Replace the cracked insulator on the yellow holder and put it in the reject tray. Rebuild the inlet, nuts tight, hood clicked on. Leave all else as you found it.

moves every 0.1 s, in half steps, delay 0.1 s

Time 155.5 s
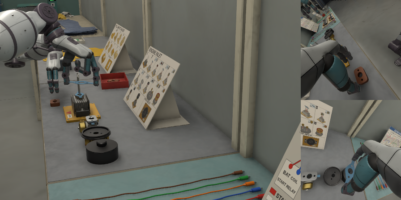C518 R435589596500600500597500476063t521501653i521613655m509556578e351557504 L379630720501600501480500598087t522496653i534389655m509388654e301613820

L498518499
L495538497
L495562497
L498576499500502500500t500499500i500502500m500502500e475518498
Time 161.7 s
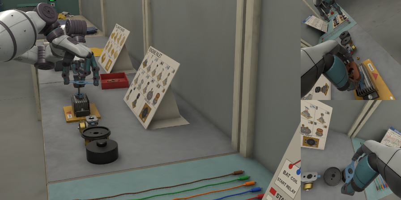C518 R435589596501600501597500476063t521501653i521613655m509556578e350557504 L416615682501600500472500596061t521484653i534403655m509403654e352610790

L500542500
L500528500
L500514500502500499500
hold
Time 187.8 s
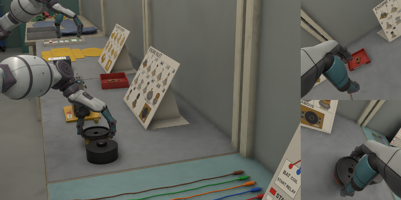C518 R444640599501600501597499476106t521495653i534621655m509622654e358562507 L389577785499600501403500475080t521492653i534392655m509392654e278575834

R494446518500506500500e516482506
R487436538500514500500e536472520
R478430568498526501500e574454545
R471430594499536502500e607440569
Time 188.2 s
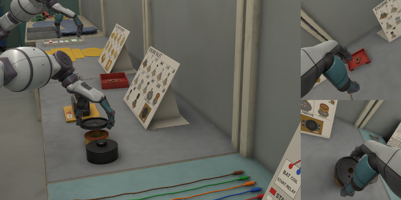C518 R443630602501600501596499471106t521495653i534621655m509622654e360559509 L389576785499600501403500475080t521492653i534392655m509392654e278575834

R468426607498540501500e624430598
R465428612498542501500e624424613
R463428613499542502500e617422627
R463426611497542503500e608426637
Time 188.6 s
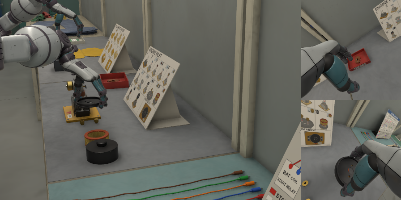C518 R436615623502600502584499446106t521495653i534621655m509622654e383546526 L389576785499600501403499475080t521492653i534392655m509392654e278575834

R463426613497542503500e595426643
R464432615499542502500e580430649
R463442619498542501500e571442653
R459454622498542501500e558442659
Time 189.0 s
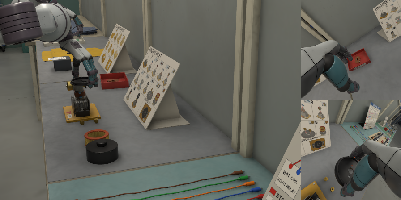C518 R428600646502600501564500423106t521495653i534621655m509622654e402531554 L389576785499600501403499475080t521492653i534392655m509392654e278575834

R460470624499542502500e540432663
R459482622499540502500e519420662
R464498608499534502500e503424646
R471508588500528500500e488428621
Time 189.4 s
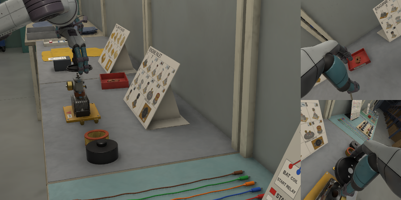C518 R419593671501600500538499408106t521495653i534621655m509622654e411517587 L389577785499600501403499475080t521492653i534392655m509392654e278575834

R483522554502518499500e484448583
R491530523502508501500e493478543
R499524504
R502510499
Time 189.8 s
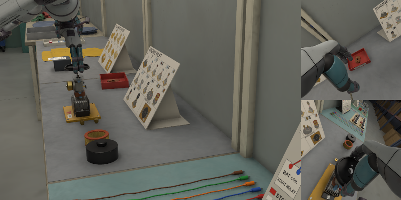C518 R415598684501600499525499403106t521495653i534621655m509622654e409507606 L389577785499600501403499475080t521492653i534392655m509392654e278575834

R502500499500500500500
R498498501
R498500501
R500510500
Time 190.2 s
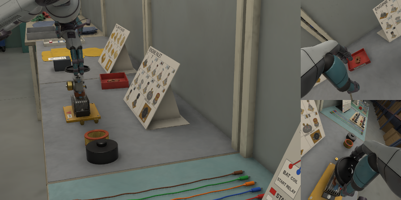C518 R415599684501600500525499403106t521495653i534621655m509622654e409507606 L389577785499600501403499475080t521492653i534392655m509392654e278575834

R501520498
R501524498
R499520498
R498512501
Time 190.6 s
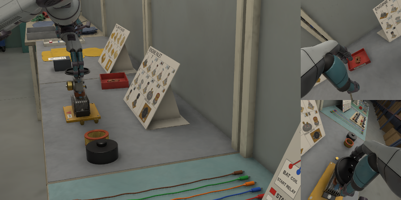C518 R415602684501600500525499403106t521495653i534621655m509622654e410509607 L389577785499600501403500475080t521492653i534392655m509392654e278575834

hold
hold
R500500500
hold
R500506500
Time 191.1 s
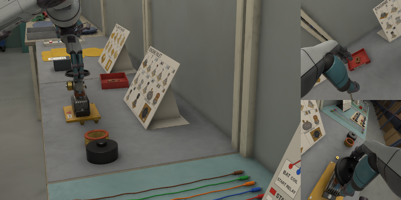C518 R415604684501600500525499403106t521495653i534621655m509622654e411510607 L389576785499600501403500475080t521492653i534392655m509392654e278575834

R500512500
R500516500
R500516500
R500510500
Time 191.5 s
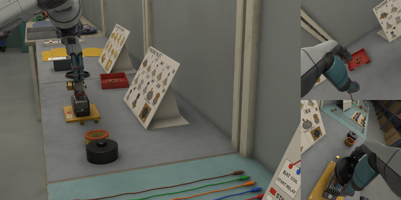C518 R415606684501600500525499403106t521495653i534621655m509622654e411511607 L389577785499600501403500475080t521492653i534392655m509392654e278575834

hold
hold
hold
hold
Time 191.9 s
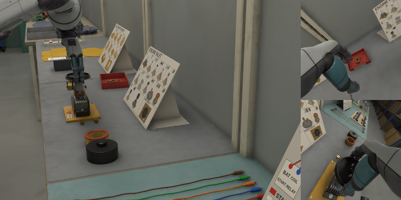C518 R415607684501600500525499403106t521495653i534621655m509622654e412512608 L389576785499600501403500475080t521492653i534392655m509392654e278575834

Rt501508501i499496500m500497500
R500498500t500501500i500499500m500499500
Rt500499500i500501500m500501500
hold
Rt500500501i500501500m500501500
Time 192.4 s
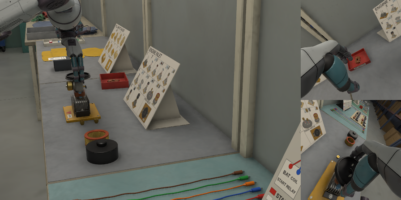C518 R415607684501600500525499403109t521493653i534622654m509622654e412512608 L389577785499600501403500475080t521492653i534392655m509392654e278575834

Rt500499500i500501500m500501500
Rt500496499i500504500m500505500
Rt500495499i500504500m500506500
Ri500503500
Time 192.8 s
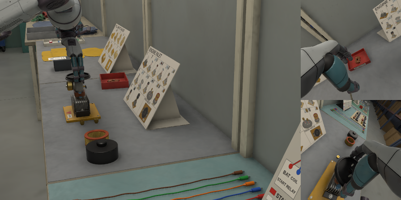C518 R415607684501600500525499403113t521492653i534625654m509625654e412512608 L389577785499600501403500475080t521492653i534392655m509392654e278575834

hold
Ri500501500
R500498500
R500490500
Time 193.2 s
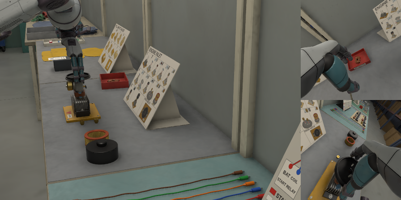C518 R415607684501600500525499403119t521488652i534628654m509629654e412512608 L389577785499600501403500475080t521492653i534392655m509392654e278575834

R500476500
R500456500e485472491
R500440500e481464490
R500444500
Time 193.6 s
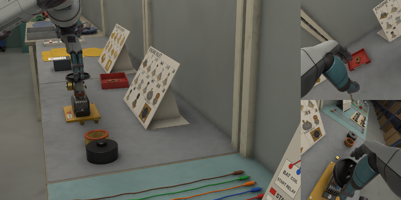C518 R415602684501600500525500403119t521488652i534627655m509629654e410509607 L389577785499600501403499475080t521492653i534392655m509392654e278575834

R500462500
R500484500
hold
hold
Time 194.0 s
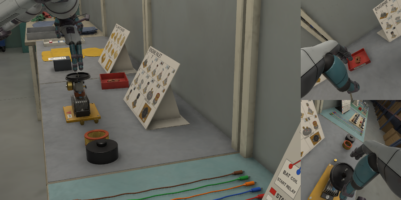C518 R415593684501600500525500403119t521488652i534627655m509629654e408505605 L389576785499600501403500475080t521492653i534392655m509392654e278575834

hold
R500500500
hold
Ri499501500m500498500
Ri496502499m499482499
Rt500499500i492502499m498444481
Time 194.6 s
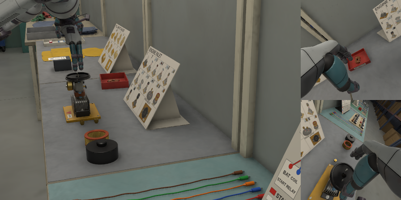C518 R415593684501600500525499403119t521488652i534628654m509629654e408505605 L389576785499600501403500475080t521492653i534392655m509392654e278575834

Ri491502499m499435457
Ri492500499m501451444
Rm502480459
hold
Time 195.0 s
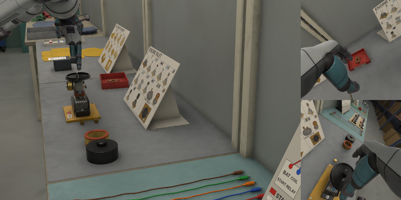C518 R415593684501600500525499403087t521487652i524628653m507560613e408505605 L389576785499600501403500475080t521492653i534392655m509392654e278575834

Rt500499500m500499494
hold
R501500496500496500500t500507501i499497500
R502500485500484500500t500511501i499494500
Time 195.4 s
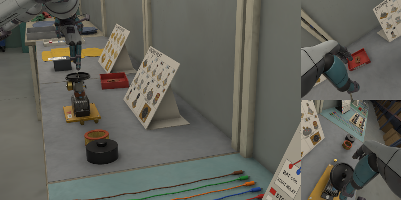C518 R415593684501600500525499403084t521486652i522625654m508555593e408505605 L389577785499600501403500475080t521492653i534392655m509392654e278575834

R507500465500466500500t500513501i499492500
R514500434500440500500t500511501i500494499e485502401
R517500413502420499500e472508359
R516500409502416499500t500503499i500495499e464522338
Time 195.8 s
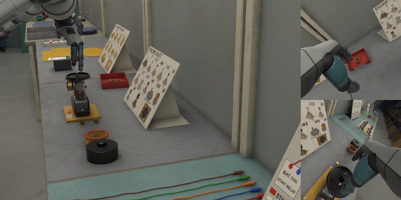C518 R417594677501600499548499412063t521501655i521613656m508555593e407505594 L389577785499600501403499475080t521492653i534392655m509392654e278575834

R513500414502420499500t500505499i500493499e450524337
R513504422500424500500t500508500i500491500e440532340
R513510431500428500500t500510500i500490500e435550343
R510526444502430499500t500511500i500489500e438570355
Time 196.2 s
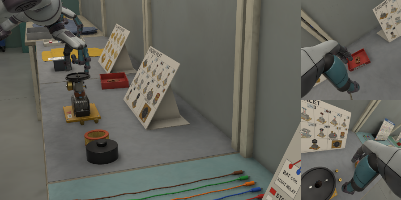C518 R420594659500600500589500454053t521507653i521605655m508555593e397510561 L389576785500600501403500475080t521492653i534392655m509392654e277575834

R507552463502428499500t500510500i500489500e450588377
R503576481502420499500t500509500i501489500e452594395
R501594487502412501500t500509500i501489500e448604402
R501600489504408501500t500510500i501495500e442602410
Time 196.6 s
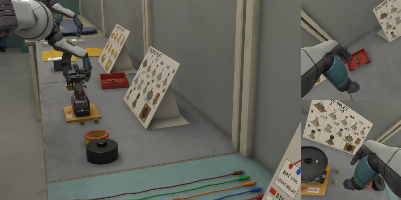C518 R422603651500600499600500506034t521519654i522592655m508555593e386526536 L389576785499600501403500475080t521492653i534392655m509392654e278575834

R501604489504410501500t500510500i500495500e449590429
R501604489504420501500t500500499i500497500e463572452
R502584493504446501500t501503499i501491499m500500498e481554474
R501560498504476501500t500502500i500499500m500500501e492544486
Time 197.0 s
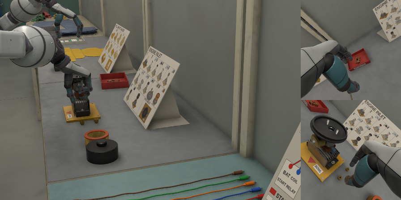C518 R422624649500600499577501564020t521529653i523585655m508555593e378543522 L389576785499600501403500475080t521492653i534392655m509392654e278575834

R500532500m500500501
Rt500499500i500502500
R500500500502500499500t500502500i500501500
hold
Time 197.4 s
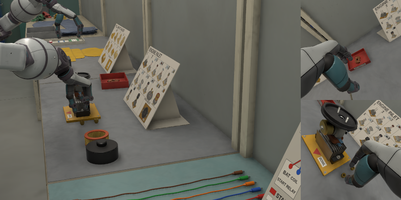C518 R422632649500600500570500572018t521531653i523583655m508555593e377548520 L389577785499600501403499475080t521492653i534392655m509392654e278575834

hold
R502514499e502516501
R502530499e504528499
R499552498e506542498
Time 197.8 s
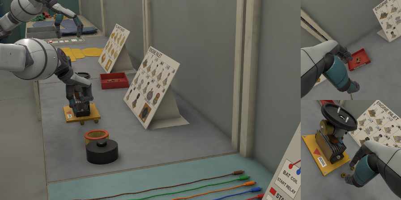C518 R422633649500600501570499572016t522532653i523583655m508555593e377550520 L389576785499600501403500475080t521492653i534392655m509392654e278575834

R499564498t500501500i500499500e507542502 Le500500500
R499558498t500502500i500498500m500500499
R500540500t500507499i500494499m500500497
R500520500t500501500i500499500m500499500
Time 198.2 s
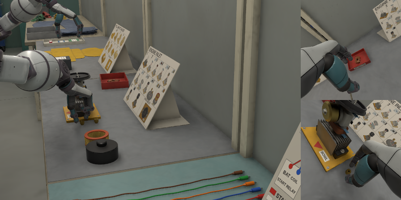C518 R423645648499600501570500572015t522533653i523582655m508555593e379557521 L389576785499600501403500475080t521492653i534392655m509392654e278575834

Ri500501500m500500501
hold
Rt499500500i500500501
Rt500504500i500496500
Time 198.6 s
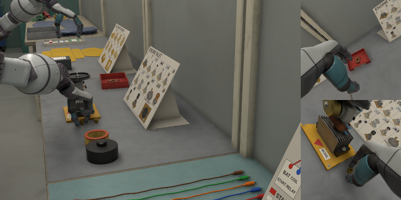C518 R423647648500600501570499572013t522535653i523581655m509554593e379558521 L389576785499600501403500475080t521492653i534392655m509392654e278575834

hold
Rt500504500i501494500
Rt500504500i501495500
Rt500504500i501495500
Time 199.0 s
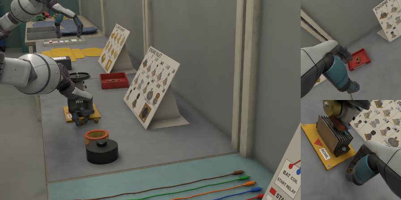C518 R423647648500600501570499572007t522539653i524577655m508555593e379558521 L389577785499600501403500475080t521492653i534392655m509392654e278575834

Rt500501499i500497499
Rt501506498i501493498m500500498
Rt501512496i502488496m500499496
Rt501514496i502487496
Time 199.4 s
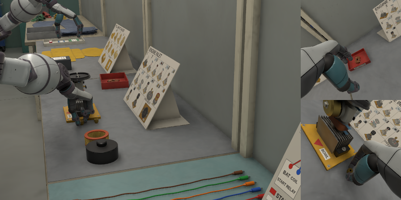C518 R423647648500600501570499572005t522540653i524574655m509555592e379558521 L389577785499600501403500475080t521492653i534392655m509392654e278575834

Ri502487496m500500496
Rm500500496
Rm500500496
Rm500500496
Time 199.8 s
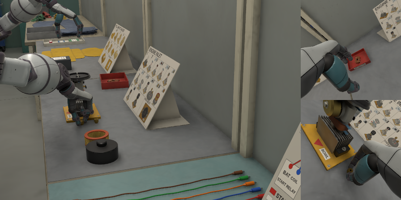C518 R423647648500600501570499572004t521540653i524574655m509554587e379558521 L389576785499600501403500475080t521492653i534392655m509392654e278575834

hold
R500498500t503513497m500500496
R500486500
R499468502m500500497
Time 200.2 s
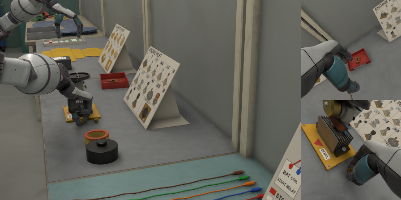C518 R423647648500600501570499572004t521540653i524574655m509554582e379558521 L389577785499600501403499475080t521492653i534392655m509392654e278575834

R499446504500498500500t502513496m500501497
R500430508500496500500
R498406517500490500500e496464501
R494388526498486501500e504454509
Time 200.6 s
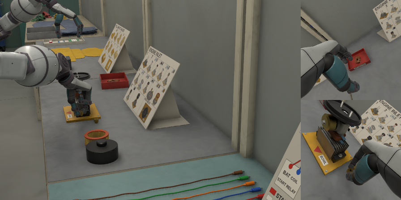C518 R422635650500600501568499573004t522541653i524574655m509555579e377556520 L389577785499600501403499475080t521492653i534392655m509392654e278575834

R494376533498484501500e507448511
R494376533501482502500e508456516
R496376532501482502500e508450516
R494388533501484502500
